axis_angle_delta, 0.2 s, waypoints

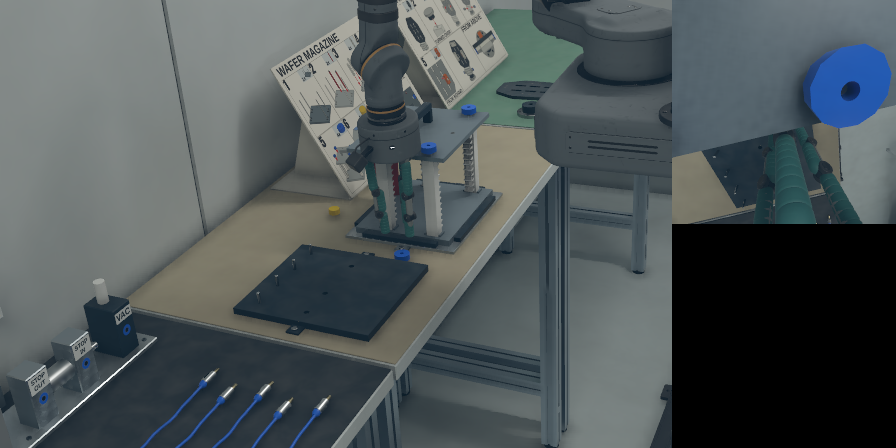R 432 45 61, -1 -6 -100, -87 -49 4, 37. Base. Camera -256 1419 841, 46 -77 -45, -88 -46 -10

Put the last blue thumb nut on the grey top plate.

position: 0.1 0.0 -2.6; rotation: 0.86 -0.45 -0.23 0.6
base: 0.0 0.0 0.0
